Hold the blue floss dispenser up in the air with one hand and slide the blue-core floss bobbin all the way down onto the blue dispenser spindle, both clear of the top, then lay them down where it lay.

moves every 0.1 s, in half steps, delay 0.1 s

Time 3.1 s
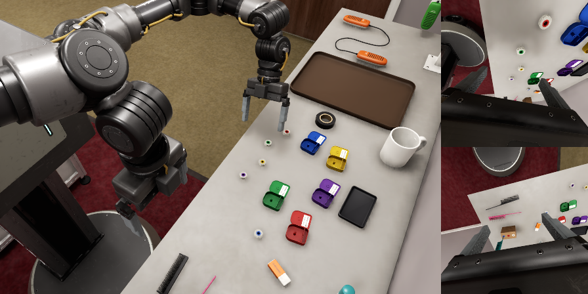C551 R474633322500600500553500585110e419554289 L531686415489586450573472437110e487619481

L525494465506566465500e540470454
L521500479510568465500e536462453
L517502493515570466500e531462459
L516500505518568471500e529460460
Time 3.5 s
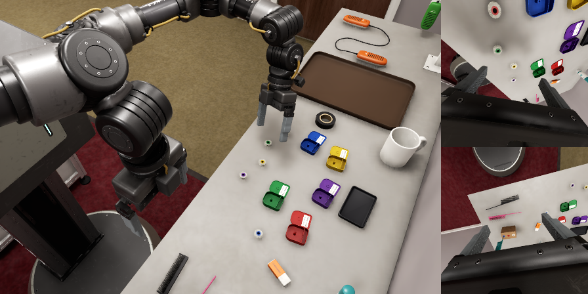C551 R474633322500600500553500585110e419554289 L535685409489590458531463412110e494613472

L518496518521566473500e525458459
L522490523521562475500e520452463
L521484529521556479500e513452469
L523480533519550481500e508450472
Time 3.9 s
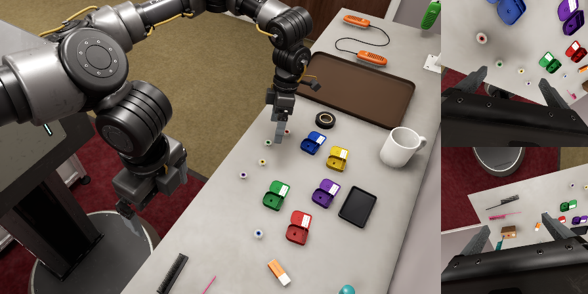C551 R474633322500600500553500585110e419554289 L539684412491596475485474405110e498604465

L522476537520546483500e505452475
L521474535519542486500e504456478
L519474534517536488500e502462480
L518476532516530491500e500468485
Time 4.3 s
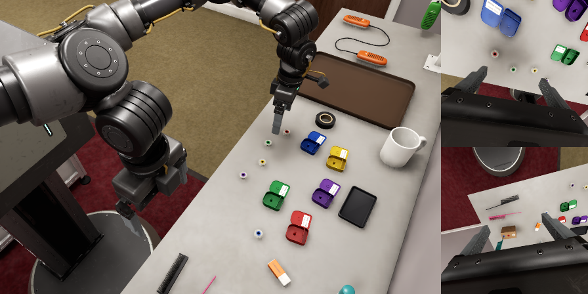C551 R473633322500600500553500585110e419554289 L543680419495599489455488412110e499596461

L515480529514524491500e498472488
L511482524511518495500e499476490
L507486517509514495500
L505488511
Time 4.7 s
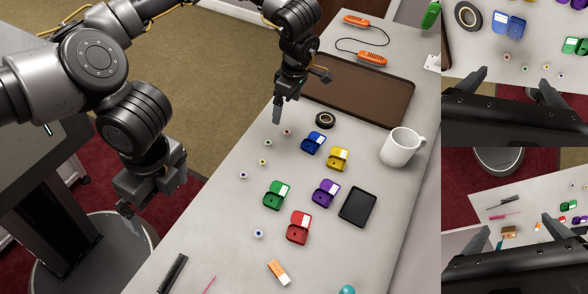C551 R473633322500600500553500585110e419554289 L546676424499600498441498419110e499591460

L502494506504504499500
L501498502
hold
hold
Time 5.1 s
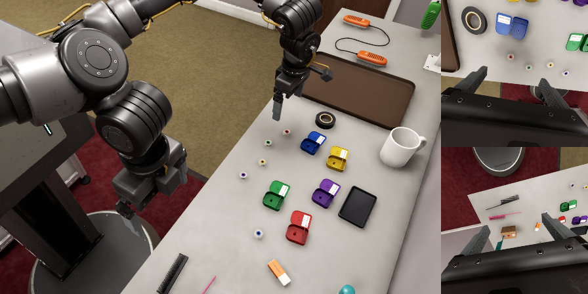C551 R473633322500600500553500585110e419554288 L547675425500600500439500421110e499590459

hold
R499502502502502499462 L507508496500500500460
R499506504506506500500e498504488 L517520488500500500460
R501516510515512502500 L542544473500500500460
R504524513524518503500e506526450 L564564457500500500460e543542428
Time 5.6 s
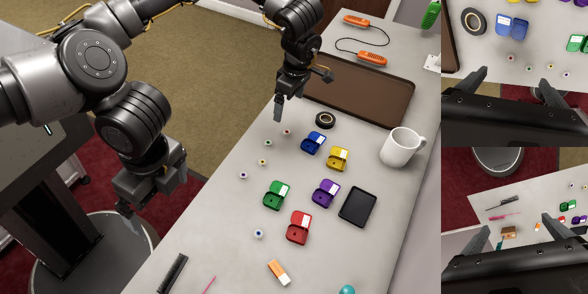C551 R473634323500600502555498583100e419555286 L549677424500600500439500421100e501592455

R505528517530524503500 L577578451500500500465e550564411
R506530519532526503500 L575580452
R505528522532524501500 L559566461499500498500
R502524520527522500500 L542546473e522550441
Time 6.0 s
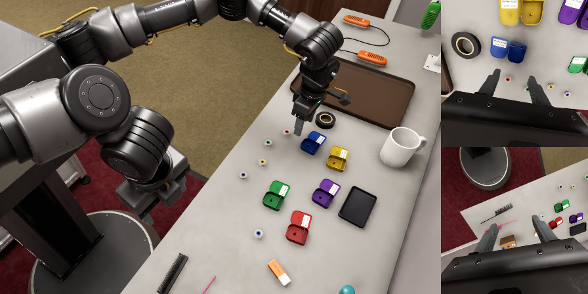C551 R474639326500598521568485572072e421563273 L562692415499600500439500421058e510603437

R500514515519514500500 L523526487e511536469
R499508509511508501500 L511512495e505518488
L504504499
hold
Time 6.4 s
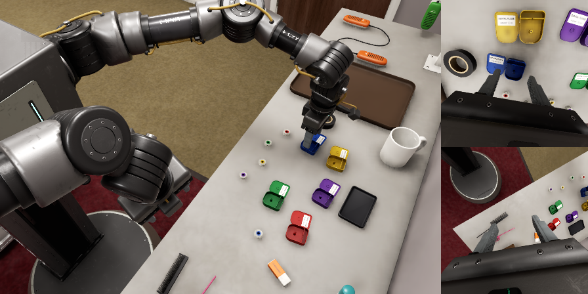C551 R475642329502595532574477564072e422568267 L567697412500600500439500421058e512608433

hold
hold
hold
L498506499
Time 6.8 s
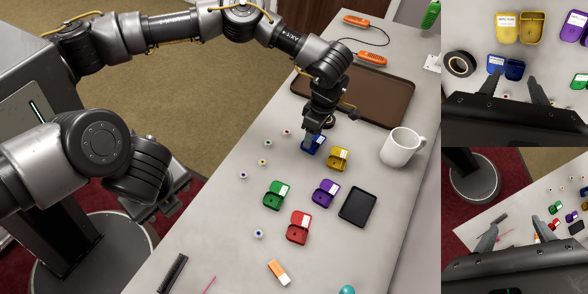C551 R475642329502595532574477564072e422568267 L567697412500600500439500421058e512608433

L497514497
L497530497
L499540496
L499536498
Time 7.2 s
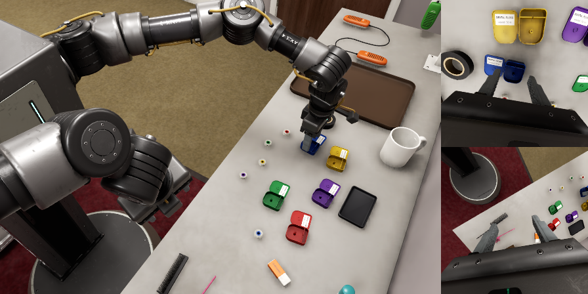C551 R475642329502595532574477564072e422568267 L566702412500600500439500421058e512611432

L500522500
L500508500
hold
hold
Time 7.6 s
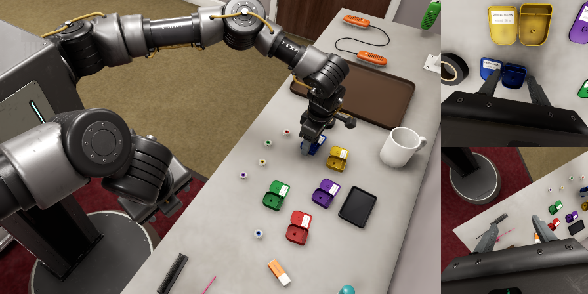C551 R475642329502595532574477564072e422568267 L566705412500600500439500421058e512612432

L500500500500500500482
hold
hold
hold
hold
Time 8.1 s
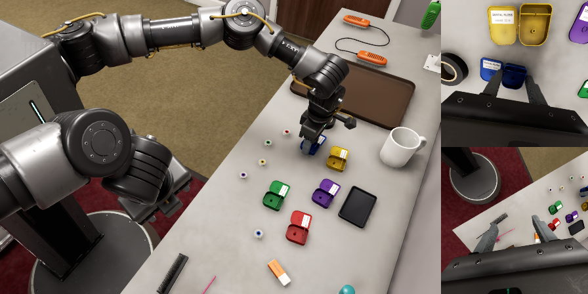C551 R475642329502595532574477564072e422568267 L566705412500600500439500421043e512613432

hold
L500498500500500500495
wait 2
L500500500
L500498500
R501502502502502499500 L500492500
R501506504506506500500 L498478499
R501514510517512501500 L489450493
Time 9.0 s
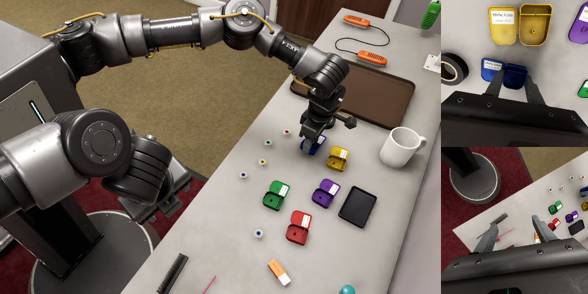C551 R475642329502594533574476563072e422569266 L566704412500600500439500421043e512612432

R503520516523520501500 L481422485
R505524517528522502500 L459408469500504500500
R505522517528522502500 L438410454501506502500
R505522517530522501500 L424416444501508502500e483442526
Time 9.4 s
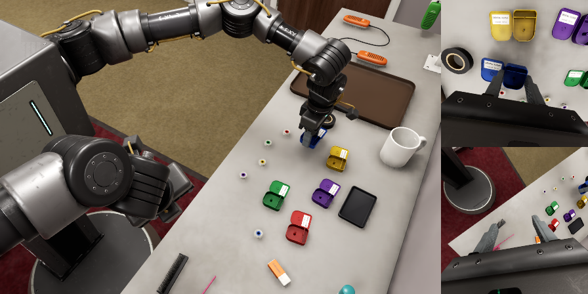C551 R476646332506589546581469549072e423580257 L561690408501600500438500422043e510602438

R504522520530522501500 L419426439501506502500e482438516
R505524517530524501500 L409446434501508502500e486450509
R508526519532526501500 L400468426501508502500e491464499
R508528519532526503500 L397486423501510502500e494468487
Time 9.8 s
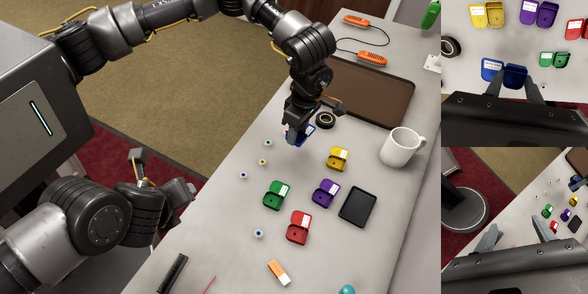C551 R477651336513578561588462530072e422594248 L545677396501600500434501425043e507592441

R508528519532526503500 L399496422499508502500e499472475
R510526518532526503500 L399500422499508502500e503480468
R508526519534526500500 L397502425499508502500e506488458
R508526519534528502500 L397502423501510502500
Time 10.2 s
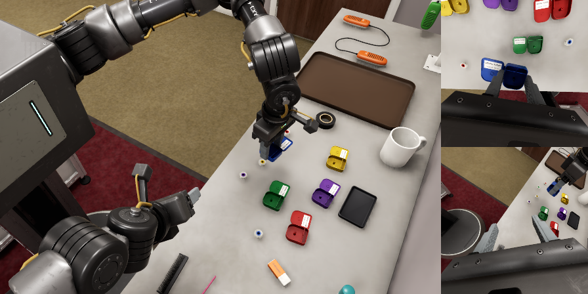C551 R479656339523565573592460506072e420610241 L527676381501600500430501428043e507588435

R507526517534528502500 L397502423501510502500
R509524516532526503500 L399502422501508502500
R509526516534526500500 L402502427499508502500
R509524516534526500500 L416500438499508502500e499486429
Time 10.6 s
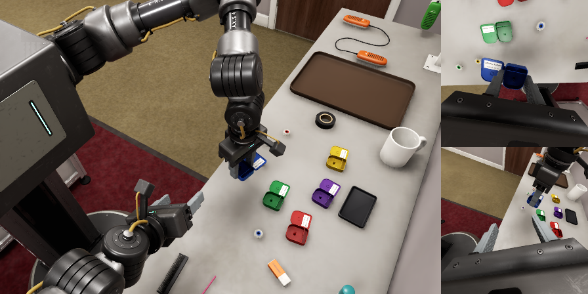C551 R480661343536548580591463481072e416628238 L507676367501600501426501433043e508586422

R507526517534526500500 L433500452
R509526514532526503500 L456500467500504500500
R509528514532528503500 L476500482
R510526514532526503500
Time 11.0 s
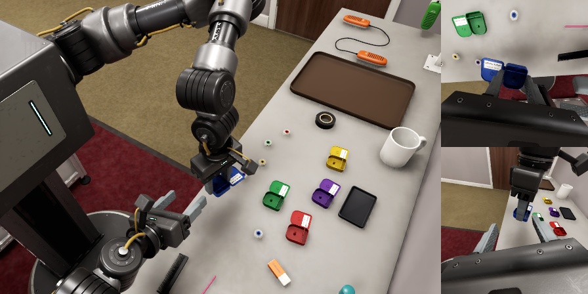C551 R482666345550531581586471458072e410646238 L496676358500600500424501436043e508584413

R509526514534526500500
R510524512534526500500
R508526512534528502500
R508526512532528503500
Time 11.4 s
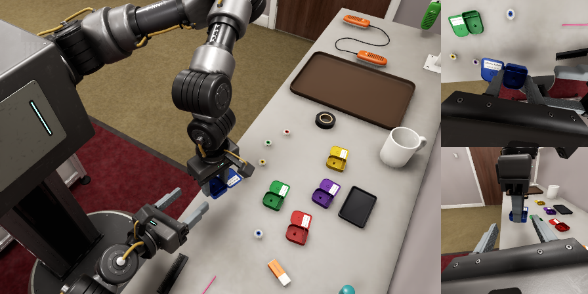C551 R484671348563515576577483439072e403665244 L495676358500600500423500436043e508584413

R507526510530526501500
R507520508525520501500
R506516505521516500500
R503510503513510500500
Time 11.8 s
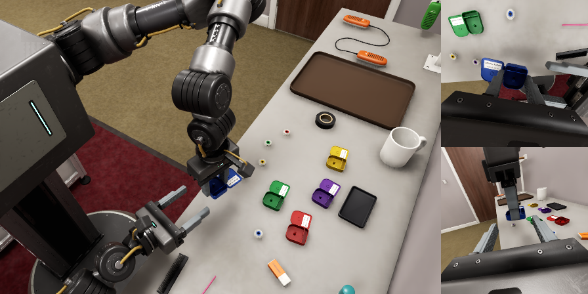C551 R485675350574502567567497426072e397680252 L495676358500600500423500436043e508584413

hold
hold
hold
R506500505
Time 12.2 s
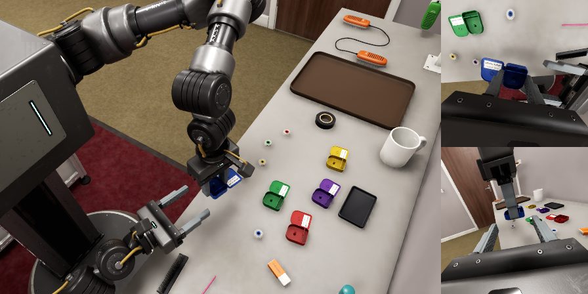C551 R486676350576500565565500424072e396681253 L496676358500600500423500436043e508584413

R514500512
R532498528
R546498540
R551498543
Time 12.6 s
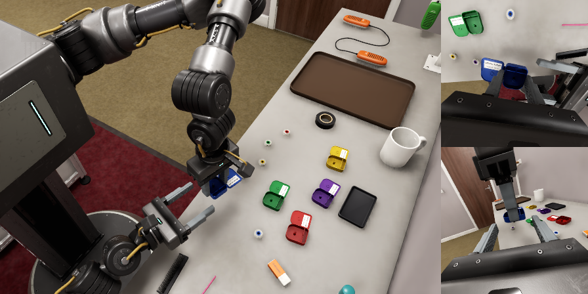C551 R491676355576500565565500424072e401681258 L495676358500600500423500436043e508584413

R545500536
R528500523
hold
R502500501
